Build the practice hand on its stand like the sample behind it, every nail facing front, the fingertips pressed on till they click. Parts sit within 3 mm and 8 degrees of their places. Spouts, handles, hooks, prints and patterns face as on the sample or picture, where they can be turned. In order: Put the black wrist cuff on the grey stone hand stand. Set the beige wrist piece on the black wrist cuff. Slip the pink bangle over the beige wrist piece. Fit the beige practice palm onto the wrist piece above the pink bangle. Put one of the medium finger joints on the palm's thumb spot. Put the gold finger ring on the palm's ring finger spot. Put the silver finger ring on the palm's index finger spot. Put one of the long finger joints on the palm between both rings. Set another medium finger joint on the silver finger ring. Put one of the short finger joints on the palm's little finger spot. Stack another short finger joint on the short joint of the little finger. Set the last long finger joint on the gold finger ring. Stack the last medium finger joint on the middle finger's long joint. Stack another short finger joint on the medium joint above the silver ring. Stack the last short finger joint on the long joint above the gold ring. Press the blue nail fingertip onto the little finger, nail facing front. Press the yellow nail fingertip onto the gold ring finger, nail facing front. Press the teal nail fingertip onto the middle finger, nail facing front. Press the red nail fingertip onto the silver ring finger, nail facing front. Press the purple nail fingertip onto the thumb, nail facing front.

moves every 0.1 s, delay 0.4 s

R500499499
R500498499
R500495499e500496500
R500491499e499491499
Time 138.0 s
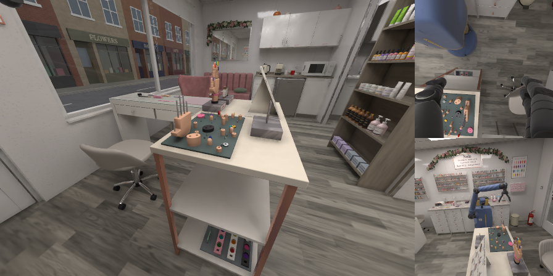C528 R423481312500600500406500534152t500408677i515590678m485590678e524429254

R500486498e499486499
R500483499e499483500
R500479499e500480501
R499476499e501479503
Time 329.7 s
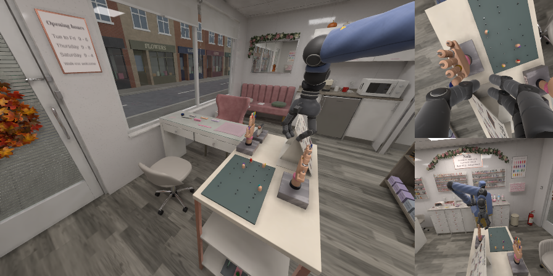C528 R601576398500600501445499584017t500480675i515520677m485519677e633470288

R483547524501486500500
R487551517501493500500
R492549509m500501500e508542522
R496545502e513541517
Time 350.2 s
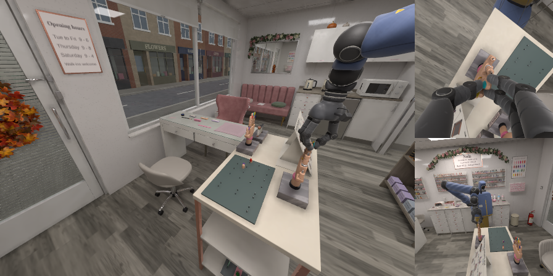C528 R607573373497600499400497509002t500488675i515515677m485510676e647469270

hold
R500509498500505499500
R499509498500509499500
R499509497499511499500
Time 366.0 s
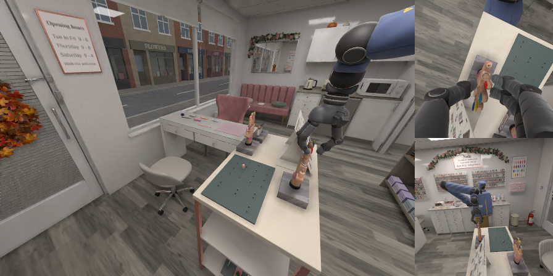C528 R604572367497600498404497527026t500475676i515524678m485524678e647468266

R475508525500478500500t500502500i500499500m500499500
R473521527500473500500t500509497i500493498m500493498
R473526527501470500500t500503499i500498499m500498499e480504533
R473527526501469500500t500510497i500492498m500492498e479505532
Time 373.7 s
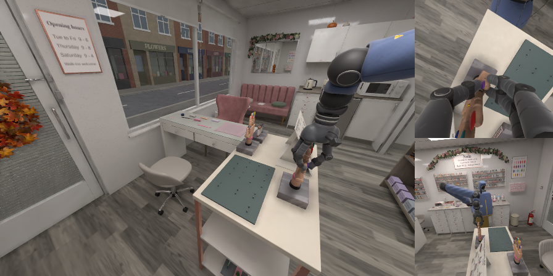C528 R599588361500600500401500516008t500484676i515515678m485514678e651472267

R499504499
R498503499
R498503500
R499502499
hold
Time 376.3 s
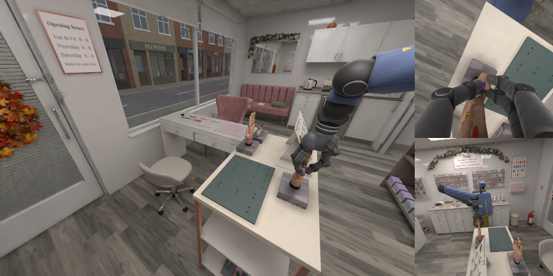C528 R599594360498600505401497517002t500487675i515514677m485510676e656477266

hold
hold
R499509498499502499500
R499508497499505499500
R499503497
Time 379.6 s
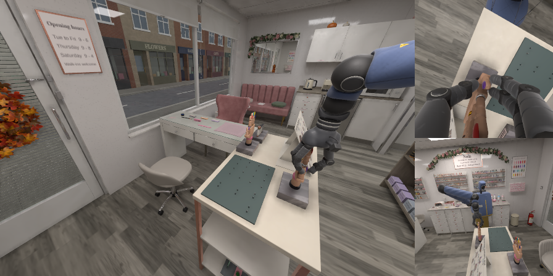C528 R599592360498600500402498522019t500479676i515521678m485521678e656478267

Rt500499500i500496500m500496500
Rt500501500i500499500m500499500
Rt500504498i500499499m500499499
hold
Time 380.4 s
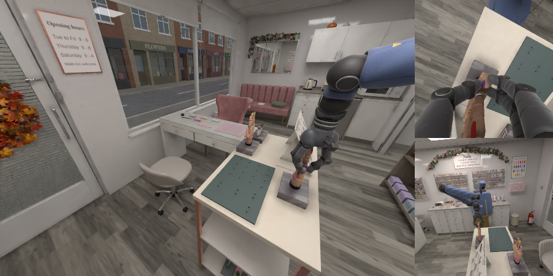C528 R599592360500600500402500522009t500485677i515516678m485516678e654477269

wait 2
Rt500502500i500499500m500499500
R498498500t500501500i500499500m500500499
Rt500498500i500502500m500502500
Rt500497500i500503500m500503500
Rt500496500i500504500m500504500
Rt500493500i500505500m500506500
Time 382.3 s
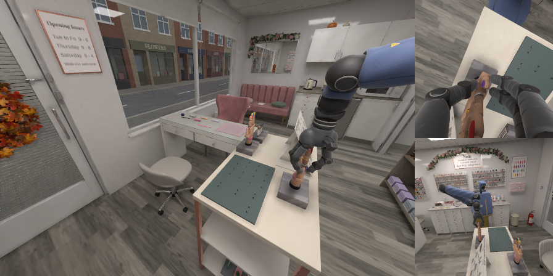C528 R599592361500600500402500522023t500476677i515522678m485522678e654477269

R499472499e492487492
R498456499e490481488
R498447499e487479488
R498443500e484477488
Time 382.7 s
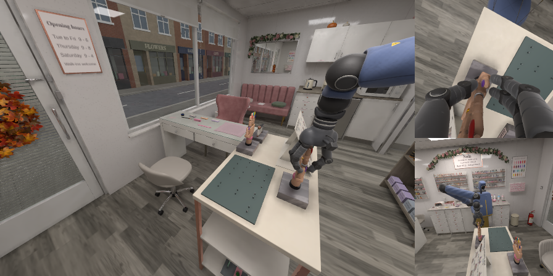C528 R598590360500600500402500522023t500476677i515522678m485522678e653475268

R500445499
R504452496e484478485
R510462492499500499500t500496500i500504500m500504500e481474480
R519474485t500492500i500509500m500508500e490481476
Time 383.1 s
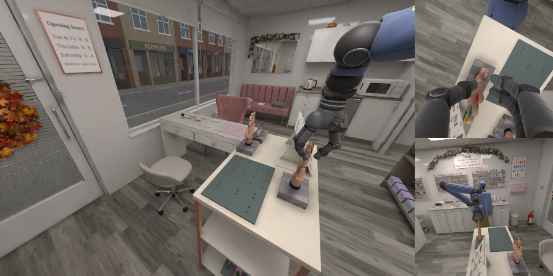C528 R599572361500600500402500522023t500476677i515522678m485522678e649468264

R526482481i500508500e503492474
R525491482m500505500e509500479
R517495488
R506497495
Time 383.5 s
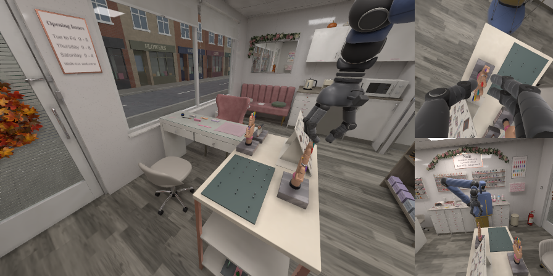C528 R602554358500600500402500521027t500474677i515524678m485524678e643458256

hold
hold
R499498499500500500500
Rt500496500i500504500m500504500
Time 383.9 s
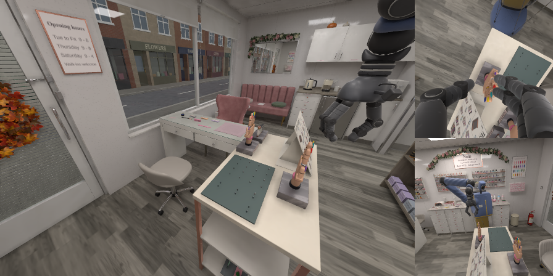C528 R611551353500600500402500522039t500468677i515531678m485530678e644456247

Rt500487500i500512500m500512500
Rt500480500i500520500m500520500
Rt500482500i500518500m500518500
Rm500512500
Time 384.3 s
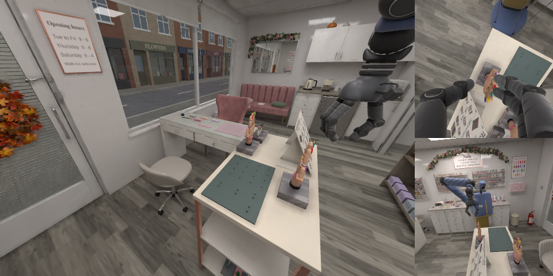C528 R611551352500600500402500522040t500468677i515531678m485531678e644456247

hold
hold
hold
hold
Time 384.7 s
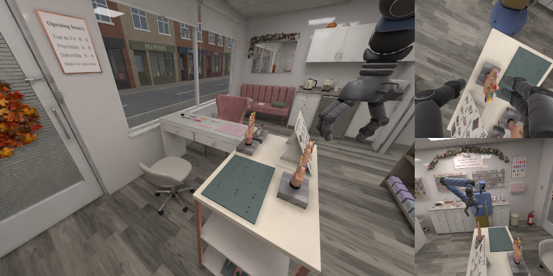C528 R611551352500600500402500522079t500448677i515550678m485550678e644456247

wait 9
R500508503
R503516506500499500500
R504519508500492500500
R504516507500483500500e502505507
R502513505500474500500e500501505
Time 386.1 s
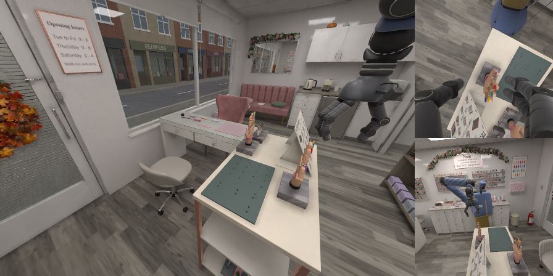C528 R611551353500600500402500522084t500446677i515552678m485553678e644456247

R501511504501468500500e500501504
R502511504501467500500e500501504
R502512504501467500500e502504505
R503512504501466500500e511513508
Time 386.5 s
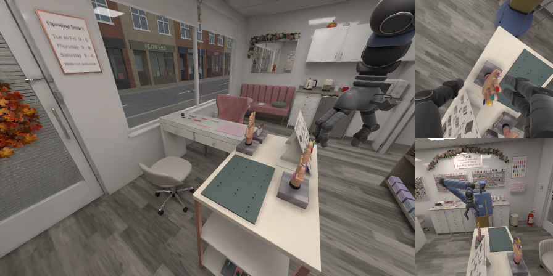C528 R613559356500600499400500505084t500446677i515552678m485553678e645459250

R502512505501465500500e512515509
R503512505500466500500e505509507
R502511505500468500500e501504507
R502515506501476500500e508512510
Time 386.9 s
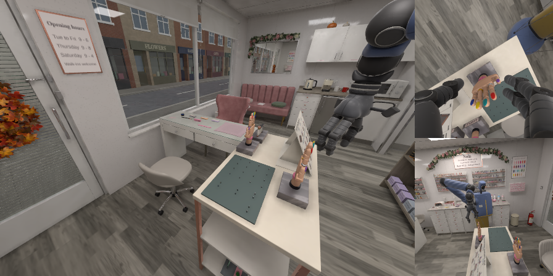C528 R615564358500600500409500458084t500446677i515552678m485553678e645459252

R504519507501487499500e516521513
R504520506500495499500e515521512
R503515505500499500500e509514509
R500508502
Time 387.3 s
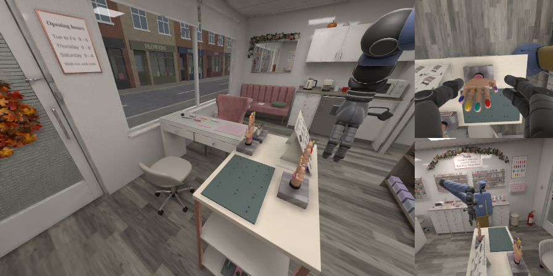C528 R616570360500600500439499421084t500446677i515552678m485553678e647462255

R498502500
hold
R499499499
hold
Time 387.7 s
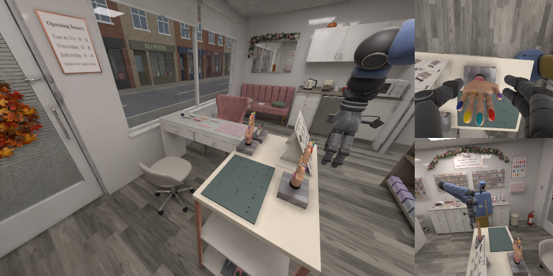C528 R618578363500600500445500417084t500446677i515552678m485553678e651468259

hold
R498486499
R497472500
R493458503e485483496
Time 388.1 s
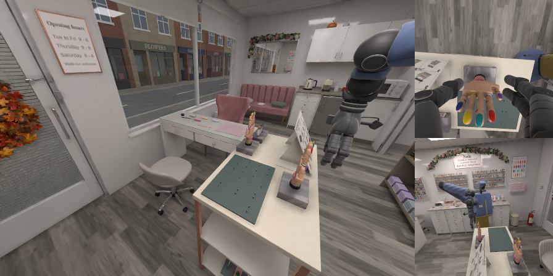C528 R618578363500600500444500417084t500446677i515552678m485553678e652469259

R488455506500502500500e480481501
R479464514500516500500e480487512
R473480519500531500500t500496500i500505500m500504500e484497524
R469493524499539500500t500487500i500513500m500513500e487504531
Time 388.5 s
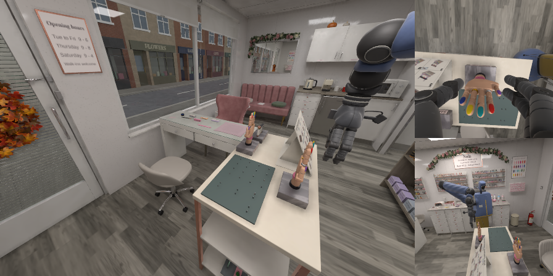C528 R618571363500600500444500417084t500446677i515552678m485553678e651467258

R468499524500541500500t500480500i500520500m500520500e488507533
R467502523500541500500t500475500i500525500m500525500e481500529
R467502522500540500500t500473499i500523500m500523500e478498527
R466502522500540500500t500483500m500515500e483504530
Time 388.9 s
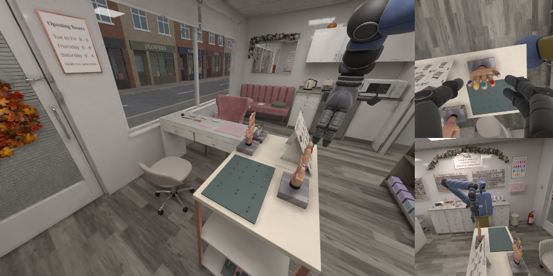C528 R610559370500600500423500437089t500444677i515555678m485555678e643461262

R467505523501540500500i500509499m500509499e483505529
R470509523501540500500t500498500e481504527
R471513521500538500500e485510527
R474523517500530500500i500501500e495519529
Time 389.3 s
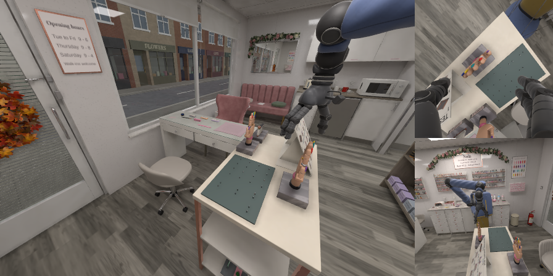C528 R597560379500600499400500490150t500412677i515585679m485584679e635461274

R479534514501519500500m500501500e502524528
R488546509501509500500e510527523
R494552503e515529519
R498556499e518533517
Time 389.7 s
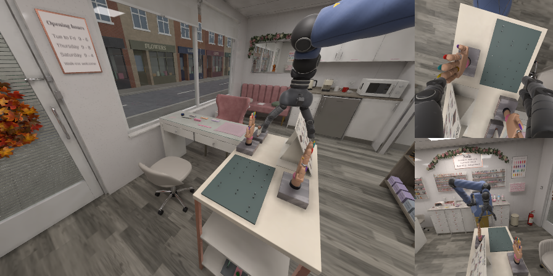C528 R584565389501600499410501544152t500408677i515590678m485590678e627462285

R499556498e521538518
R499551499e518536517
R499545499e513530514
R498532499e507520510
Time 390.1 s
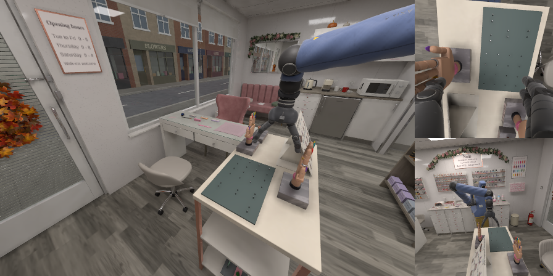C528 R580585392501600499417501555152t500408677i515591678m485591678e629473295

R498521499e505514507
R498509499
R499504499
R499500500
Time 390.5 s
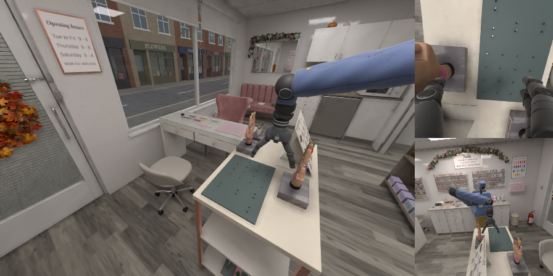C528 R580606392501600499416501555152t500408677i515591678m485591678e635486302

hold
hold
hold
R500498499
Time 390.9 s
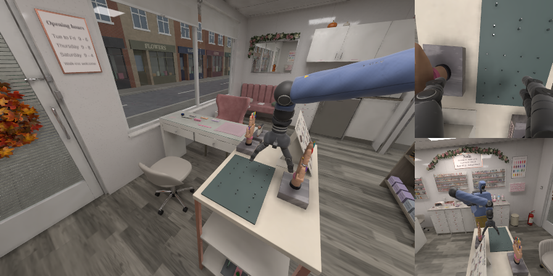C528 R580610392501600500416501555152t500408677i515591678m485591678e636489304

R501499497
R503499496
R503499496
R503498497
hold
R500499498
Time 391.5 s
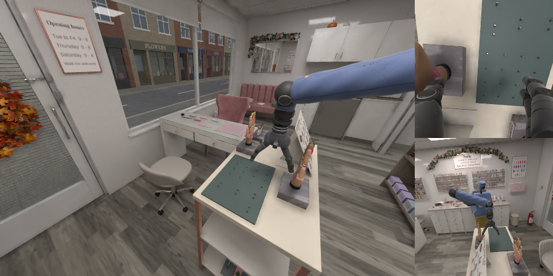C528 R581610392501600500416501555152t500408677i515591678m485591678e637489303

R500499498
hold
hold
R499499499
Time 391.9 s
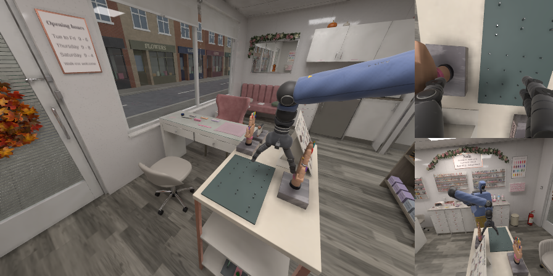C528 R582610391501600500416500555152t500408677i515591678m485591678e638489302

hold
R500499498
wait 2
R500498499t500499499
hold
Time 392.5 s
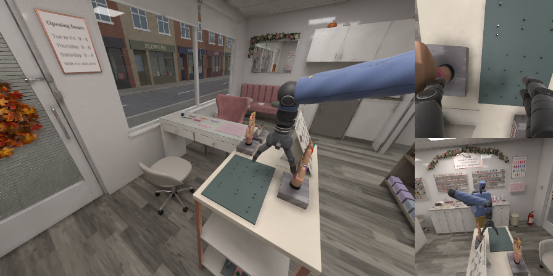C528 R583611390501600500416501555152t500408677i515591678m485591678e638489302

R500499499
hold
R500499498t500497499
hold
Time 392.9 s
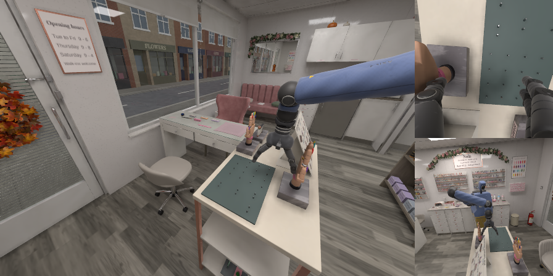C528 R583610390501600500416501555152t500409677i515591678m485591678e638489301

R499499499t500496498
hold
Rt500495498
Rt500495498
hold
Rt500495498
R499498499
R497498500t500494497
R495499502
R493499503
R492498503
R494498502t500501501
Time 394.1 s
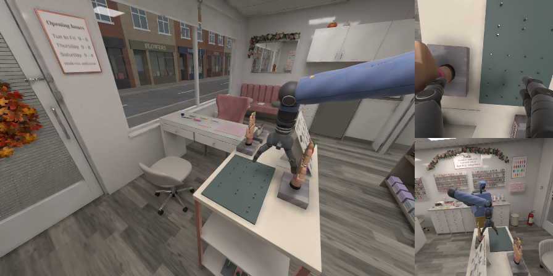C528 R583610390501600500416501555152t500409677i515591678m485591678e639489301

Rt500503502
Rt500504502
hold
R499496500
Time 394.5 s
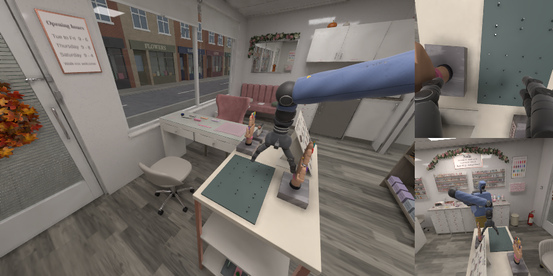C528 R581611391501600500416501555152t500404674i515591678m485591678e637490303

R498486500
R497473500
R497457500e493481491
R497447501e489475488
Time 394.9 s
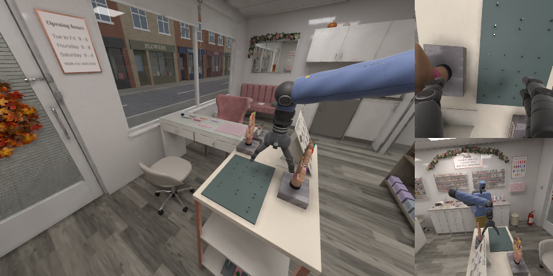C528 R581611391501600500416501555152t500408676i515591678m485591678e637490303

R496441501e487473487
R496442501e485474489
R496442502e478466486
R496443501e471462484
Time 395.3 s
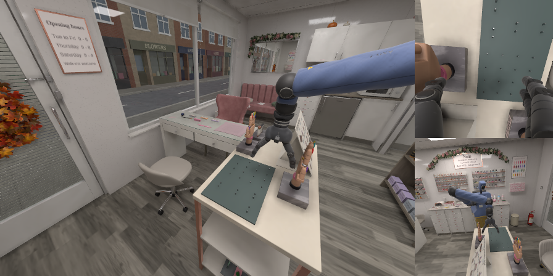C528 R580601392500600500416500555152t500408677i515591678m485591678e635485300

R498443499500500500500e473466484
R501444497e480474485
R513454489e488474478
R525467479e496475469
